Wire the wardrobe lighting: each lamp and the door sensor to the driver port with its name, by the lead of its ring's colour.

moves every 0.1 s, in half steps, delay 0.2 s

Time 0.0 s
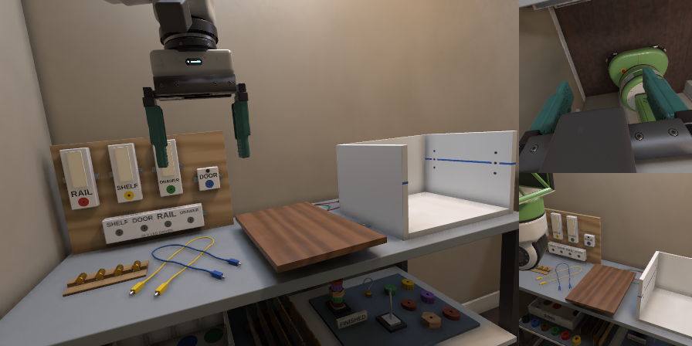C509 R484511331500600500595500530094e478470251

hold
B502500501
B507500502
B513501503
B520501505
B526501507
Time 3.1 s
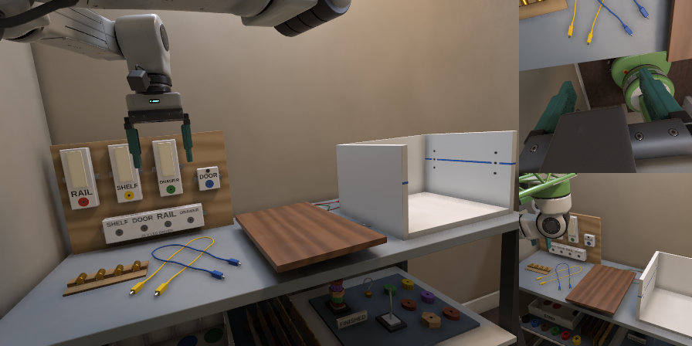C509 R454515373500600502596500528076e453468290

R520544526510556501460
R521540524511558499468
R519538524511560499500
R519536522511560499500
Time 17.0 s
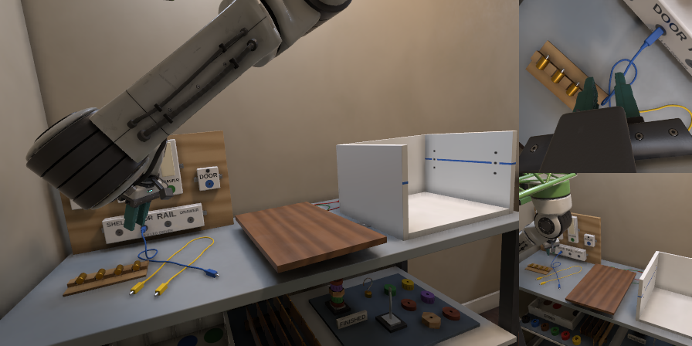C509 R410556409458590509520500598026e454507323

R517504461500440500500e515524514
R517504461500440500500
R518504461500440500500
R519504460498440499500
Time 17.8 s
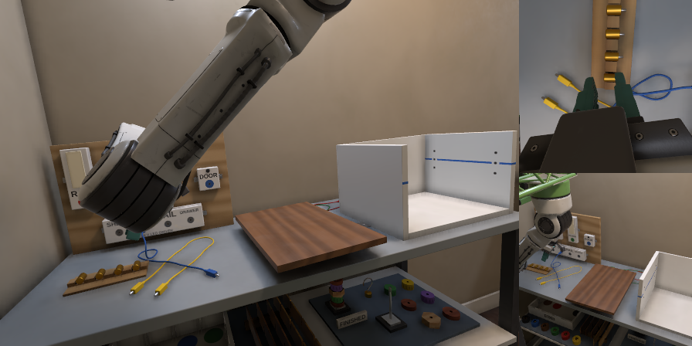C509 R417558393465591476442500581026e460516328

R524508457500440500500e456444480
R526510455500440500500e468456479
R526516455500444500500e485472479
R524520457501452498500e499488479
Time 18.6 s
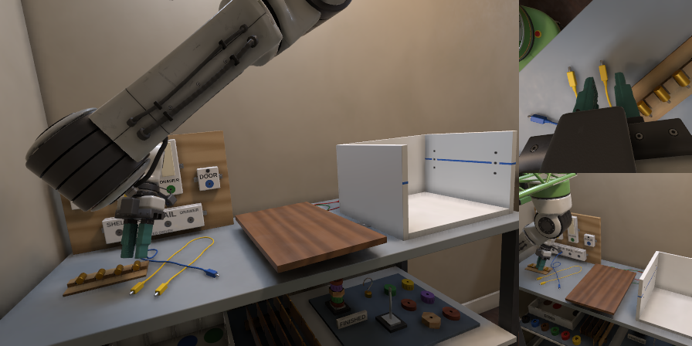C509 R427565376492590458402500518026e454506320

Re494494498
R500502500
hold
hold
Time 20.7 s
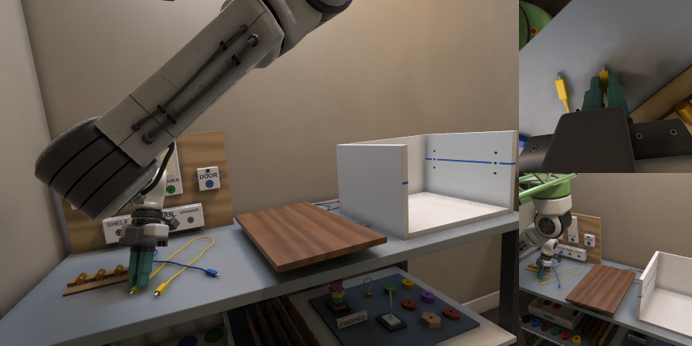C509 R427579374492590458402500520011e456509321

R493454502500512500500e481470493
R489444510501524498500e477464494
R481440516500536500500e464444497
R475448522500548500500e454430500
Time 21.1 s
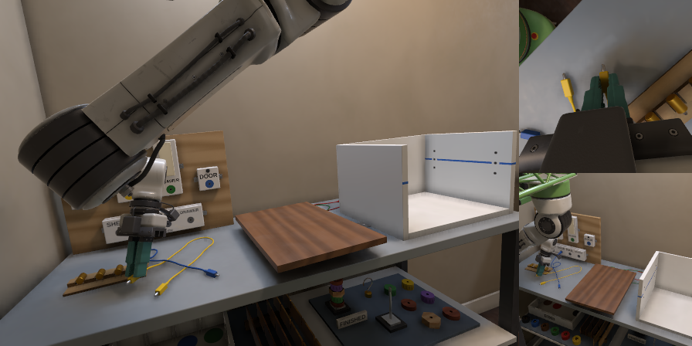C509 R426570375488591460404500529011e453503319

R470460529500556500500e460434502
R467472533501560498500e472450503
R464478534500560500500e479458503
R464484534500560500500e484464500
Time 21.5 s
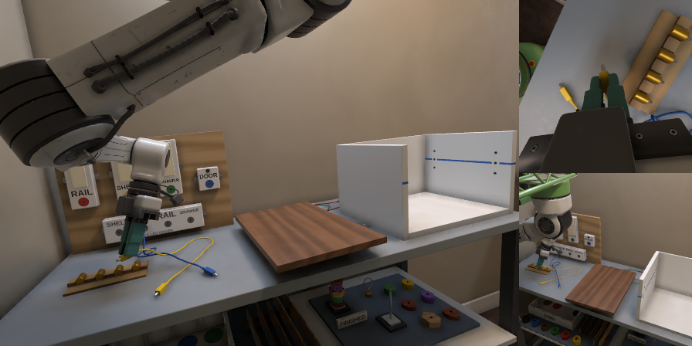C509 R421562380475591466419500559011e446493319

R464488534500560500500
R466492534500560500500e494478492
R468494535502560501500
R470496535502560501500
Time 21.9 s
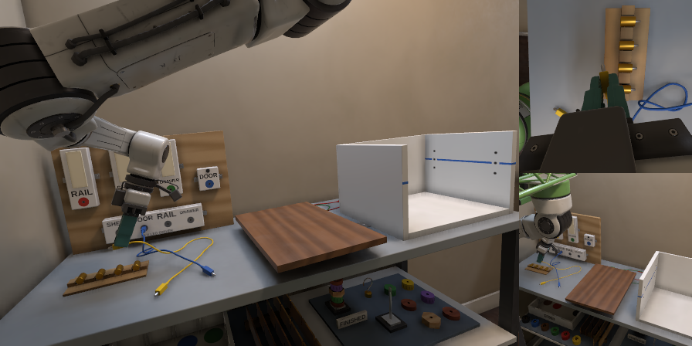C509 R413558387463591479452501588011e442485320

R470496534500560500500
R470498534500560500500
R470498534500560500500e493472494
R472500534500560500500e493472496
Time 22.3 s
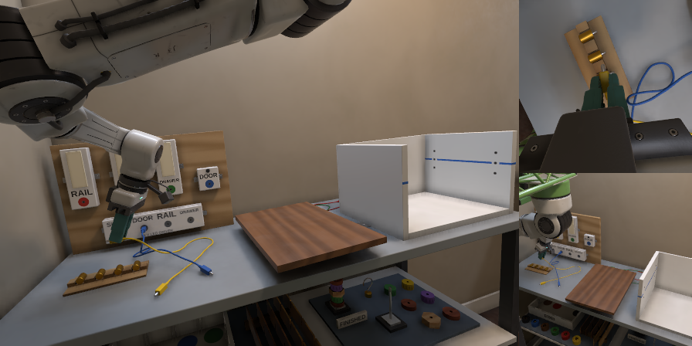C509 R406558396458591499499501600011e441479317

R472500536500560500500e494478498
R472500536502560499500e493480502
R474500537502560501500
R474502537500560500500
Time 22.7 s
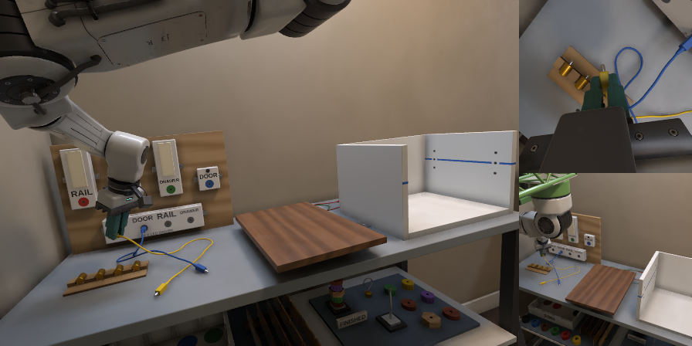C509 R400558403462591517542500591011e439474318

R473504538500562500500
R471504540500562500500
R472508542500560500500
R473512547502554501500
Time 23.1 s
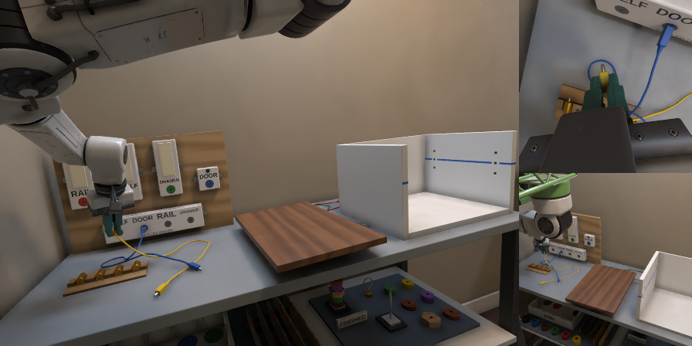C509 R394559411473591532577500564011e438474321

R476516545502548501500
R479516540499536502500
R485516533499524502500
R492514523499512502500
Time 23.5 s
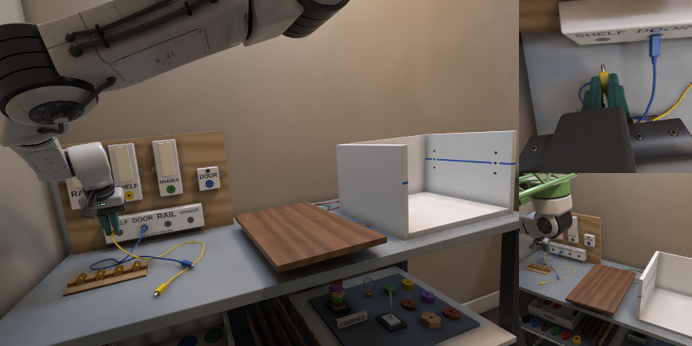C509 R388562420486591540594500535011e438482331

R497508512
R499504504
hold
hold
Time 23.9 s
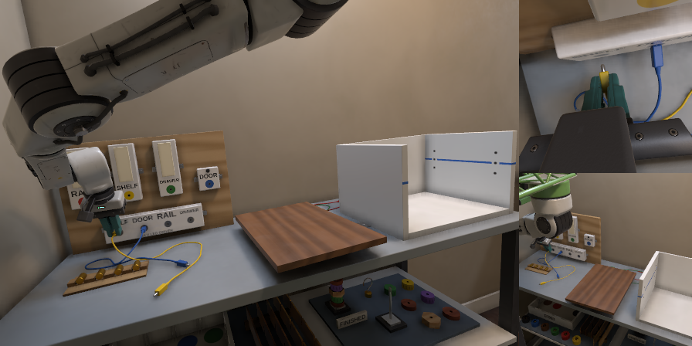C509 R387564424487591540595500530011e438484335

R500498500
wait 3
R499502502500502500500
R498508506
R497512512
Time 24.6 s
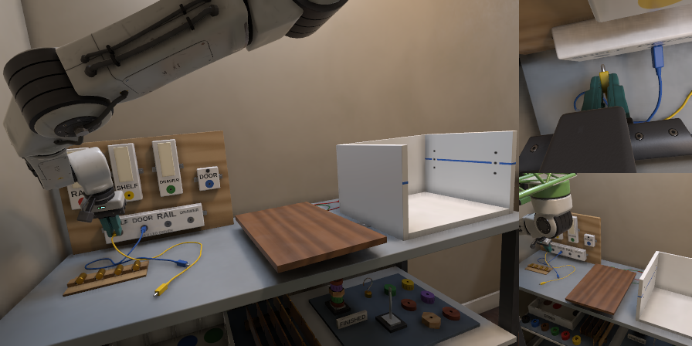C509 R387564424487591540596500530011e438484335

R496510514e499504518
R496506514e497500518
R496502514e498500516
R496500515e500502516
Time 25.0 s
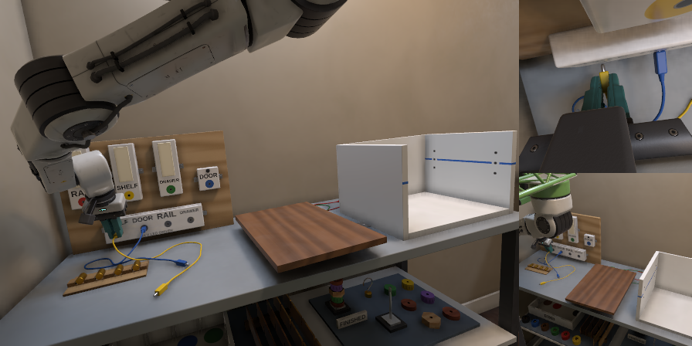C509 R386566426487591540596500529011e438485338

R495500517e499502518
R492500523502500501500e500502523
R491500525e500504523
R491500527e501504521
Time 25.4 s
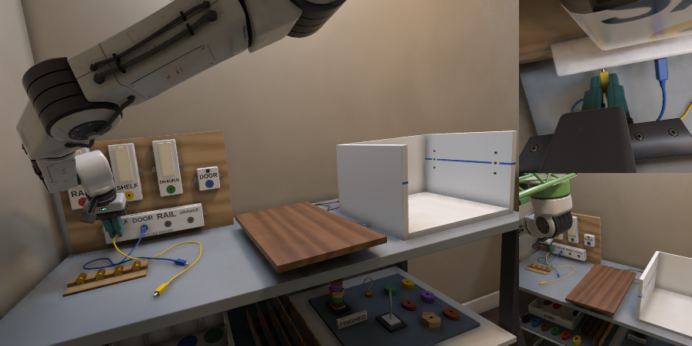C509 R386567428488591539596500529011e438485341

R491500525e502504517
Re502504515
R492500523
R494500515
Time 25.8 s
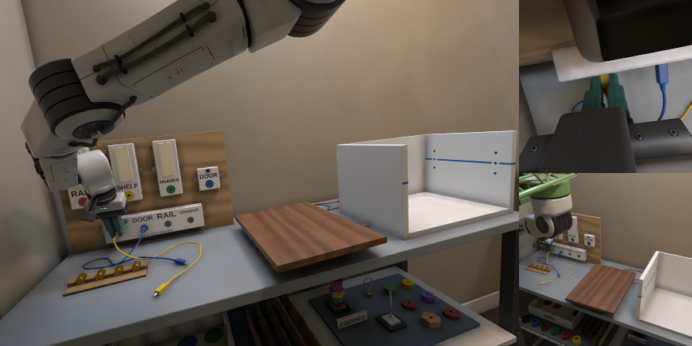C509 R386567429489592538596499529011e437485344

R498500508
R498498506
hold
hold
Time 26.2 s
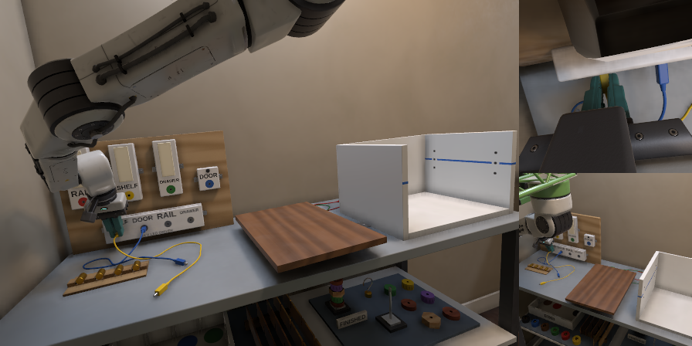C509 R386567429488591539596500529011e437485343

R499498504
R500498500
R501498498504500501500
hold
hold
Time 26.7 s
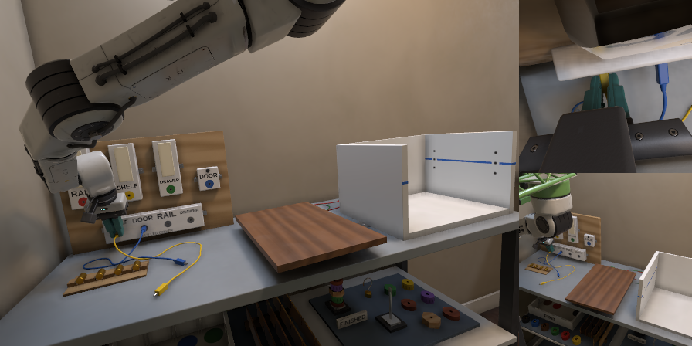C509 R386567429488591540596500529011e438485342

R500498500
R500498500500500500515
hold
R500498500
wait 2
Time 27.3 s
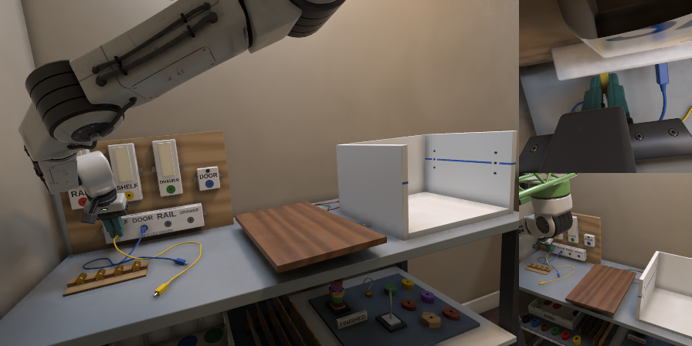C509 R386567429488591540596500530019e438486341

hold
R500500500500500500494
R503494497
R506484491500502500500
R519468484500504500500
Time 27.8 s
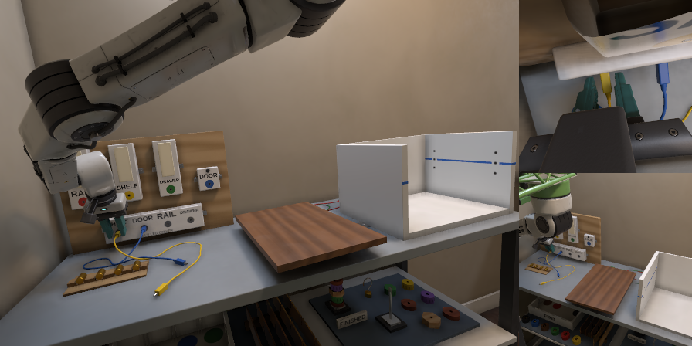C509 R385567429488591540596500530026e438486341

R537456479500506500500e492462452
R564452476498508499500e495456441
R589458478497512497500e499460440
R611472486497516497500e503470449
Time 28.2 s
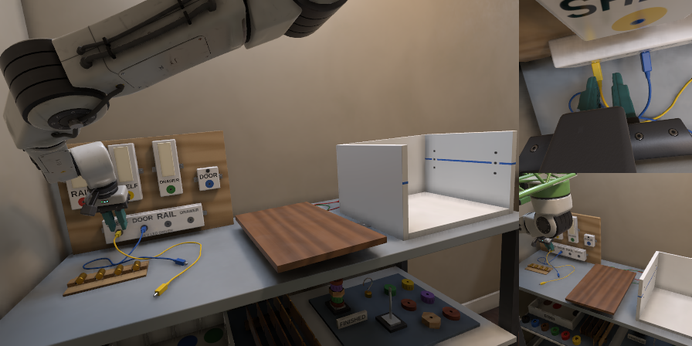C509 R391560425488591541596500526020e437481335

R624486493494520498500e500472469
R631496504494522498500e500482485
R631504512494522498500e497490503
R632504518494522498500e493492519
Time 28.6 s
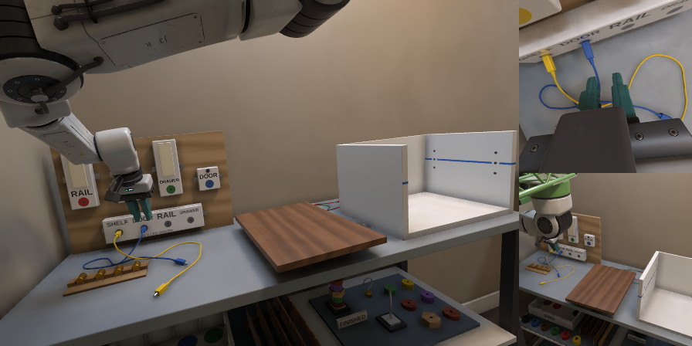C509 R414554423494592539599500515020e437474325

R630504524494524498500e489492532
R629504528494526498500e490500547
R628504532494526498500e490506560
R628506534494526500500e491510572
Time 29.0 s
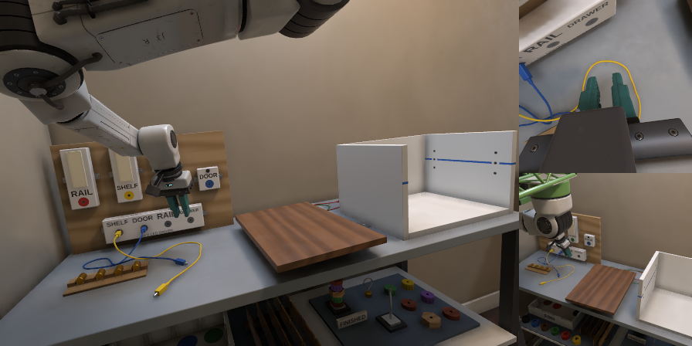C509 R445555428501594535600500496020e435472330

R625506535494526500500e493510583
R625504535494526500500e498514593
R625504537494526500500e502514600
R624504539494526500500
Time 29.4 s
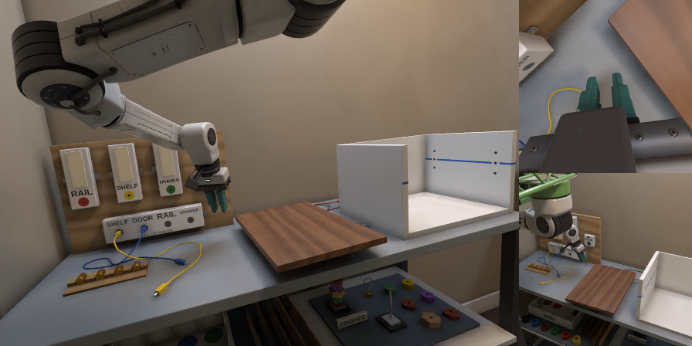C509 R471557435507595530597500477020e434474347

R624504539494526500500
R624504541495526503500
R621504544495524503500e538520622
R620504548495522503500e546516622
